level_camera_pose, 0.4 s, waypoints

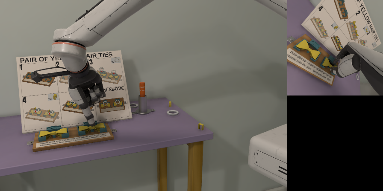R -188 334 849, 25 97 2, -26 5 96, 3, tips 21 51 177, 22 88 178, 10 63 89, -14 59 80, -31 59 72. Base. Camera 393, -1 29 96, 100 3 0
R453584462525597502474505596003t500500500i500500500m500500500r500500500l500500500 B500500500

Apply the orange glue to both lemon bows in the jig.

R453583462525597502474505596004t500497500i500497500m499498509r500498508l500497507
